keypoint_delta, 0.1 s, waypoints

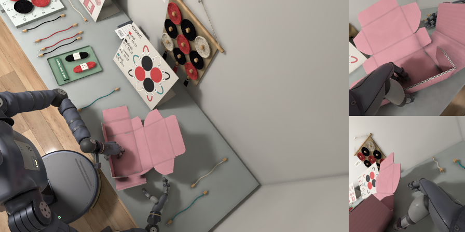R 120 1316 89, -41 29 86, 88 -10 46, 96, tips 15 -12 123, 21 105 124, 4 106 126, -12 107 122, -28 104 102. L -100 1350 232, 4 98 -21, -94 -4 -34, 39, tips 14 -17 124, 21 -65 126, 4 -75 123, -12 -65 120, -27 -68 109. Camera 2169, 16 93 34, 99 -17 0

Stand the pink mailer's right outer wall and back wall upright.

R498504532487491484479497500t500500500i500500499m500499500r500499500l500500500 L500519500497498500489502498t501496500i499501499m500498502r499499501l500500500
